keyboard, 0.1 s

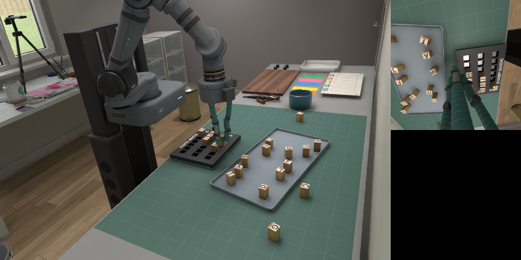R 32 452 837, 2 100 -2, -100 2 -5, 24. Base. Camera 546, -5 44 90, 99 11 0

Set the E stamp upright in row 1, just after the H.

> a9 f1 w4 e1 x10
